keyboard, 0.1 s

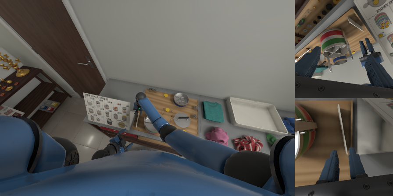R -77 823 379, -13 99 -10, -99 -12 11, 24. L -134 698 142, 36 74 57, -47 -38 80, 94. Base. Camera 940, 0 84 55, 100 0 0

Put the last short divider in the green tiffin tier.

R> a1 f5
